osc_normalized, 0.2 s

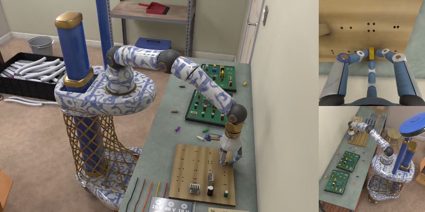R 616 -294 35, 0 0 -100, 45 89 0, 22, tips 0 -19 147, 17 10 146, -17 10 147. Base. Camera 517 -1147 940, -17 78 -61, 98 22 0

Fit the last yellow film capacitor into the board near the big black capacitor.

[0.001, -0.001, -0.013, 0.000, 0.000, 0.000, 0.69, 0.000, 0.000, 0.000, 0.000, 0.000, 0.000, 0.000, 0.000, 0.000, 0.000, 0.000, 0.000]
